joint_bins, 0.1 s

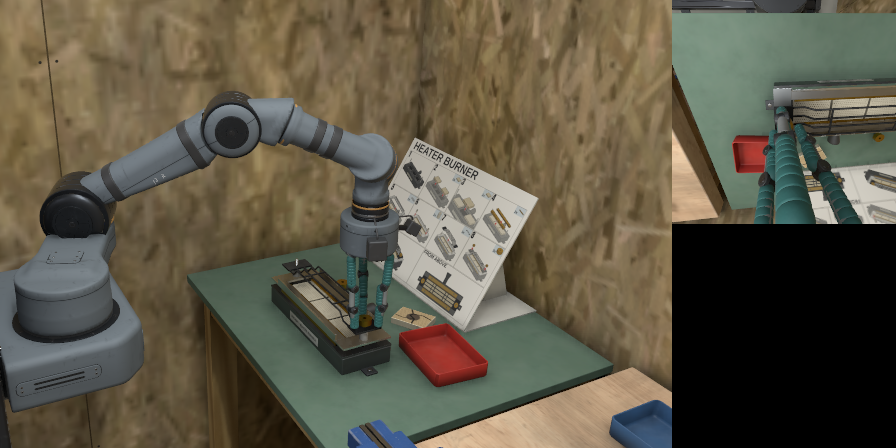R joints -67 91 53 61 -22 78 94, 561 -46 103, 1 0 -100, -65 76 -1, 34. Torso joints 796. Base. Camera -110 -1090 826, 46 79 -40, 87 -49 3

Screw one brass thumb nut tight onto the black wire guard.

129 127 127 131 129 126 83 68 129 128 128 128
